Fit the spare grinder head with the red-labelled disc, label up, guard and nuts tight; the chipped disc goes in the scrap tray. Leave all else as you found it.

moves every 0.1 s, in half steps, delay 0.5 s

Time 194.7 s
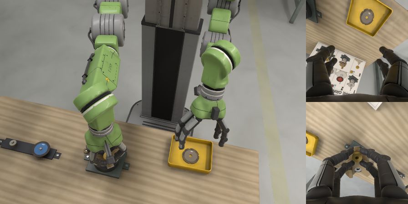C551 R475677337500600500407500462013t518485647i518514647m482514647r482486647e472623414 L542668347492593463597515518109t519562647i518438647m482438647r482562647e562651434

R499500502500504500500t500505500i500495500r500505500
R499498502502512501500t500505500i500499500m500494500r500505500
R500498503502552501500t500499500m500494500r500505500
R500498503499594502500m500499500r500506500
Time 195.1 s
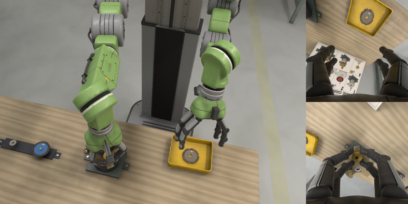C551 R475677337500600500407500462013t518486647i518514647m482514647r482486647e472623414 L542668347492593463597515518109t519562647i518438647m482438647r482562647e562651434

R500500503499614502500t500505498i500493498m500494497r500505498
R500500503500618500500t500508497i500490496m500491495r500507496
R499500502498618499500r500505497
R499498502500618500500r500505497
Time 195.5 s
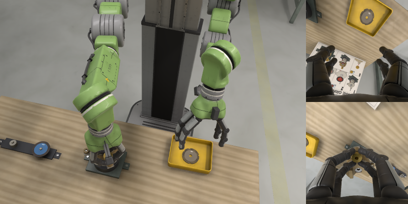C551 R475677337500600501402500480006t519490647i518511647m482508648r482492647e473624413 L542668347492593463597515518109t519562647i518438647m482438647r482562647e562651434

R500498503500616500500
R499498502500618500500
R499498502500618500500
R499498502500616500500
